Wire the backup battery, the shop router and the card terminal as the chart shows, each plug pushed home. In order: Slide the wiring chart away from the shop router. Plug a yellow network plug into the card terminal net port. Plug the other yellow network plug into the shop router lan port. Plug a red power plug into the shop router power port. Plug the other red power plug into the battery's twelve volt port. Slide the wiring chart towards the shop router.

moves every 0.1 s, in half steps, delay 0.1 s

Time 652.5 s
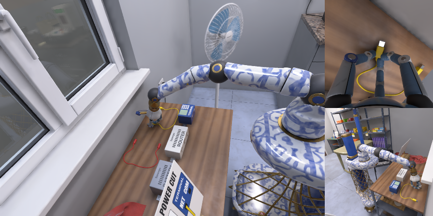C541 R451688430476596514533494594008t500484645i507509642m496507643e542601411

hold
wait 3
R502506504
R503496505
R505476506
R510452506503500501500t500531480i473479473m528479471
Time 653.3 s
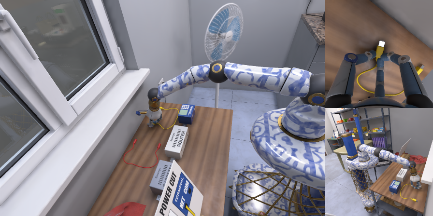C541 R452687431476596514533494594008t500485645i507509642m496507643e543599412

R525428509503500505500t500526485i478482481m523482479
R544414520505500509500t500525485m522482479
R565402529506500511500t500529482i475480477m526480474
R576396533506500512500t500532479i472479473m529479470
R565392538506500512500t500533477i471478470m530478467
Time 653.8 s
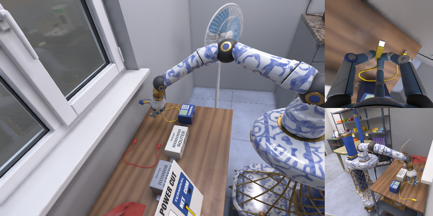C541 R460669435470594518534492594008t500484645i507509642m496507643e554579420

R545388542506500512500
R526384545507500510500
R517378545508500507500
R511376544507502505500
R505376545507502505500
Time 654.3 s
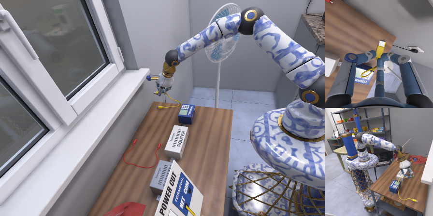C541 R471638446460588525535489593008t500485645i507509642m496507643e573557423

R493378542510502506500
R483384536510500506500
R478396532508500507500
R478414532506500508500
R484432529506500508500t500528482i475480477m525480475
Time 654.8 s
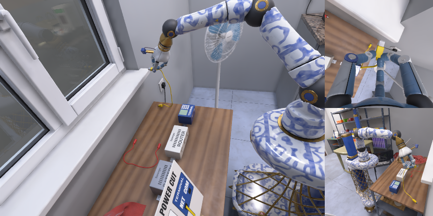C541 R469607456455584532536484592008t500485645i507509642m496507643e577550420

R487444523506500508500t500527484i477481479m524481477
R487450514506500508500t500526484i477481480m523482478
R485452506505502509500t500524486i480483483m521483481
R487450496505502509500
R493444486506500511500
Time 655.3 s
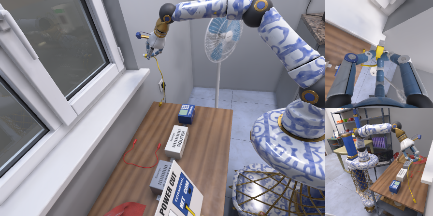C541 R464590461449578536538483591008t500484645i507509643m496507643e575549417

R500430475506500512500
R507420467505502513500
R517418455501502515500
R529426444499502516500
R542442433496502513500t500526485i478482481m523482479
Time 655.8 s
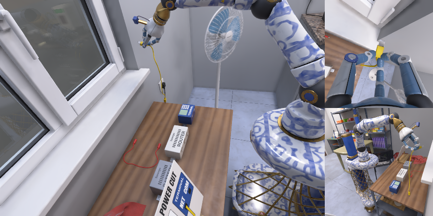C541 R465572454441571539541484590008t500484645i507509643m496507643e581541412

R548460423491502509500t500529481i475480476m526480474
R553476416486500507500t500532478i472479472m528479469
R559486410484498508500t500533477i471478470m530478467
R565490405483498507500e578454432
R564492403482500505500e574466443
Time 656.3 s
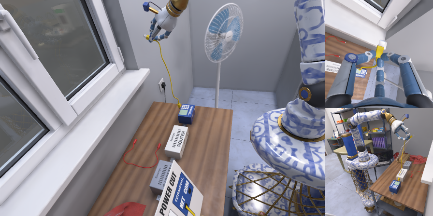C541 R478562433434567535543495590008t500485645i507509642m496507643e600527400

R558492409482500505500e571486472
R555494419483498507500
R550506431485498506500
R544526437487500505500
R538558444488502504500
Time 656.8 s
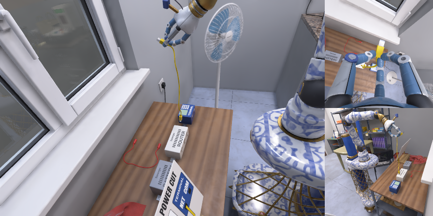C541 R494563408430567525542511590007t500485645i507509642m496507643e621523391

R539586453490502503500e535500489
R537608463491502500500t500531479i473479473m527479471e522496477
R535620473494502497500i472478472m528479470e506492468
R532624483494500488500t500533477i471478470m529478468e482490473
R529622496490500476500e460490487
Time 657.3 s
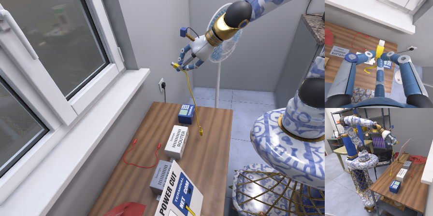C541 R503586398430567522544517588007t500485645i507509642m496507643e626522385

R529614508487500462500
R533608512485500449500
R545606513485500445500e434518559
R554606517487500448500e441528573
R560608525491502462500
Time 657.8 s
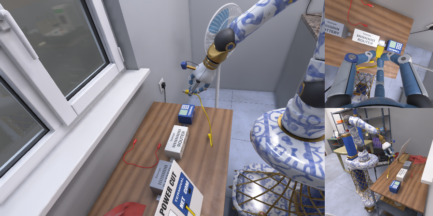C541 R513617399458590514550510586007t500485645i507509642m496507643e611522390

R563608530496502475500
R561606538502500486500
R555606548503500492500
R544602549502500495500
R535596549
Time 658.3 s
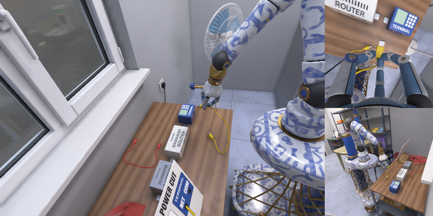C541 R530650410479597510551502586007t500485645i507509642m496507643e599531407

R514590549497500499500
R497584547496500500500
R486576539496500500500
R484568529497500499500
R483556520
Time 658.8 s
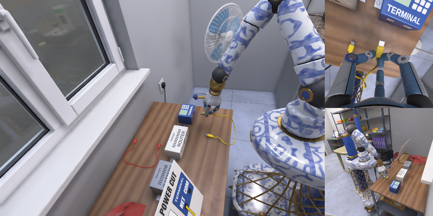C541 R532671421480598507551504586007t500485645i507509642m496507643e591543420

R486544512499500498500
R489528506
R493516504t500531478i472478472m528479470
R496508500t500526484i477481480m523482478
Rt500524486i480483483m520483481
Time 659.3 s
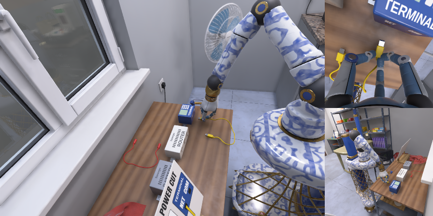C541 R529682424482598505551505586007t500485645i507509642m496507643e584553425

R498500501
R498500501
hold
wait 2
R498500501500502500500
R496500502
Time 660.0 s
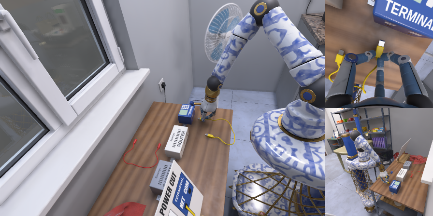C541 R529683424482598506551505586008t500484646i507509643m496507643e584553425

R492500502499502498500
R490498503499502498500
R488498504497502499500
R488498504498504501500
R488500504
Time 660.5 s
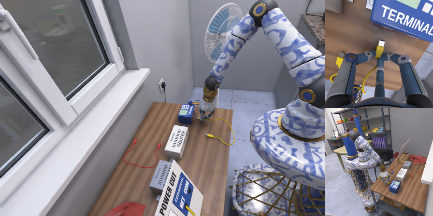C541 R527683425483598505553505585008t500484646i507509643m496507643e584554426

R490500503498502501500
R488500504498502501500
R488498504500504500500
R488498502
R488500504
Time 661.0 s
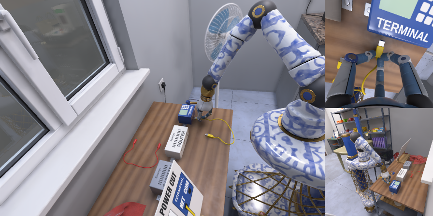C541 R524683426483598505556506583008t500484646i507509643m496507643e583556427

R489500506
R488498504498500501500
R489498501
R490500503
R488500504
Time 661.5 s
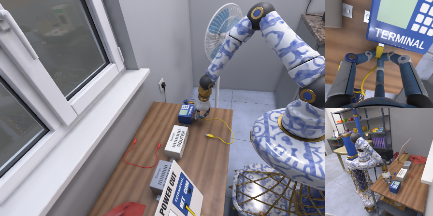C541 R521682426482598504556507583008t500484646i507509643m496507643e583557428

R487500505t500528483i477481479m524481477
R484500504t500531480i474479474m527480472
R484498504t500533477i471478470m530478467
R480498506
R479500507
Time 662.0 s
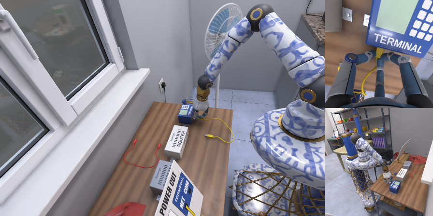C541 R519682427483598504556507583008t500485645i506510642m496507643e582559429

R480500506
R482500505
hold
R482498505501500502500
hold
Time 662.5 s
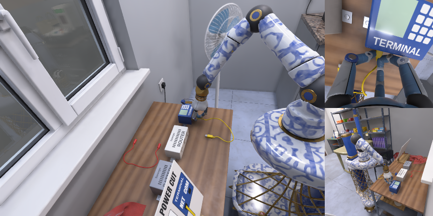C541 R518683427484599504556506583007t500485645i502511641m496508643e582560429

hold
R488500504
R494500501
R498500501
R504500498
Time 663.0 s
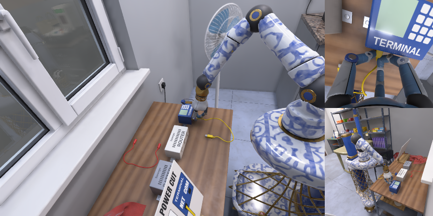C541 R518683427483599504556506583007t500485645i502511641m496507643e582559429

hold
Rt500531479i477477475m528479471
Rt500528482i480479479m525481475
Rt500524486i485481485m521483481
Ri484483485m521484481
Rt500518490i489486490m514488488
R502498499t500507497i501494500m501496498
R504496500t500499501i511499505m490502504
R506490499t500496501i514501506m487504504
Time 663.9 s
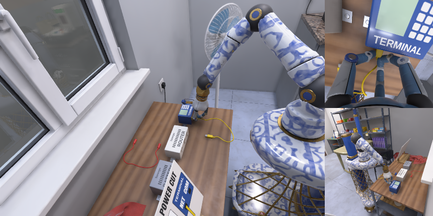C541 R519683427483598504556506583008t500484646i502511641m496507643e582559429

R508480498t500493500i519503505m482506504
R509472495t500493500i514501502m482505503
R509474495t500497500i506500500m486503501
R509478495i500499499m498500500
R514474484501496502500m504499500
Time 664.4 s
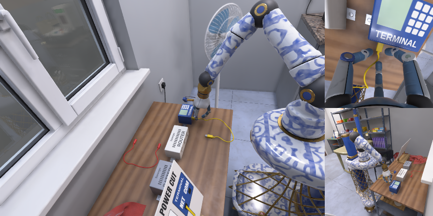C541 R521677426483598504556506583035t500476647i522512647m475513647e586554427

R524468467504490503500t500501500
R533470442508484503500i499500500
R538476422510478502500
R540480409511472499500e485446433
R541486406511472499500e484456439
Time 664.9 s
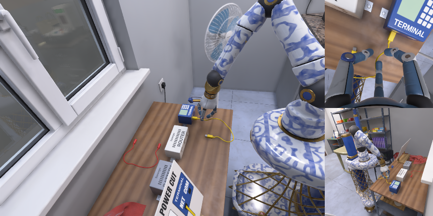C541 R527670415480598507546503589031t500477647i520511647m480512647e586542417

R539496414511474499500e484474456
R533506429509478500500e484494481
R519522454506486499500e477518512
R507534478
R500532491499498498500
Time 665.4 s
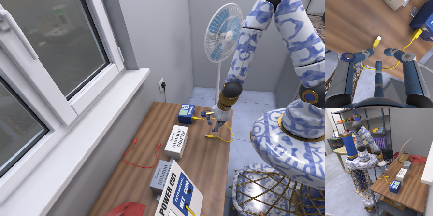C541 R536670395478597512526494596030t500477647i520511647m480512647e582538409

R499520498
R500510500
R501508502
hold
hold
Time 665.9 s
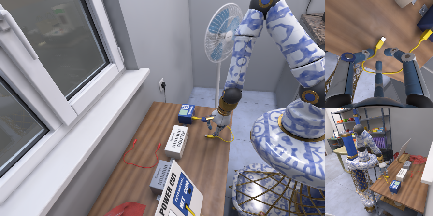C541 R536676394479597512525494597030t500477647i520511647m480512647e578544414

hold
R498506501
R496514502500502500500
R495524503500504500500
R491532505500506500500
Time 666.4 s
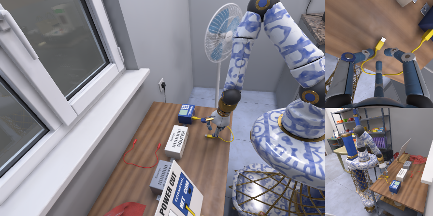C541 R536678394479597512526494596030t500477647i520511647m480512647e577545415

R491536505500506500500
R492534506503504501500
R494526505503504501500
R495518503t500503500i498499500m503498500
R498512501t500506500i496498500m505497500
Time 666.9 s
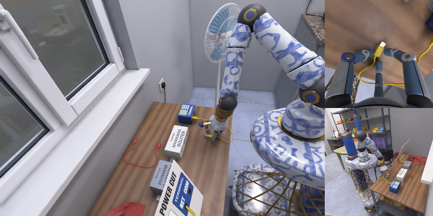C541 R534687396479597514531493595030t500477647i520511647m480512647e572555421

R500506500i496498500m505497500
R500506500t500506500i496498500m505497500
R498508501t500500499i500499500m505497500
R498508501m504497500e502514512
R498512501m504496500e500516513
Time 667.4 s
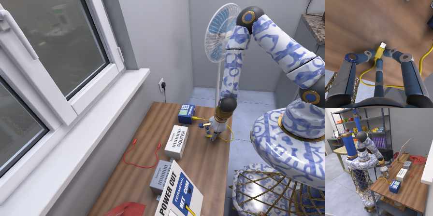C541 R534688396479597514531493595019t500482647i517511647m489508646e571557422

R498512501t500506498i492494496m506495497
R498512501t500520491i475485484m521486484
R498514501t500530481i463479469m532479468
Rt500532478i465478466m533477464
R500512504i469478468m530477466
